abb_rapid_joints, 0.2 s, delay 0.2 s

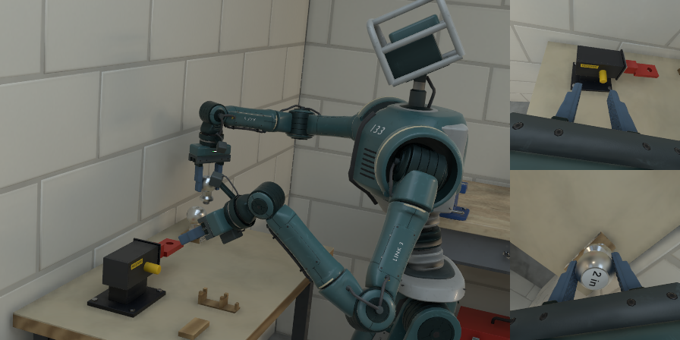R joints 77 47 -72 86 -100 98 -91, 521 -285 167, 0 0 -100, 79 61 0, 50. L joints 15 27 4 120 -131 79 -11, 515 242 200, 71 -41 -57, -50 -87 1, 40. Torso joints 460. Base. Camera 399 1773 733, 0 -97 -24, -100 -2 9
T_ROB_R: MoveAbsJ [76.6,47.5,-71.6,85.8,-99.7,97.6,-91.3], vmax, fine, tool0;
T_ROB_R: g_MoveTo 49.7;
T_ROB_L: MoveAbsJ [15.0,27.2,4.2,120.4,-131.2,79.2,-11.4], vmax, fine, tool0;
T_ROB_L: g_MoveTo 39.7;
Set_torso [459.5];
Set_base [0.0,0.0,0.0];

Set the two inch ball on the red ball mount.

T_ROB_R: MoveAbsJ [79.1,34.1,-73.6,80.7,-100.8,97.9,-102.8], vmax, fine, tool0;
T_ROB_R: g_MoveTo 38.5;
T_ROB_L: MoveAbsJ [14.9,27.2,4.3,120.5,-131.1,79.1,-11.4], vmax, fine, tool0;
Set_base [0.1,0.2,0.0];
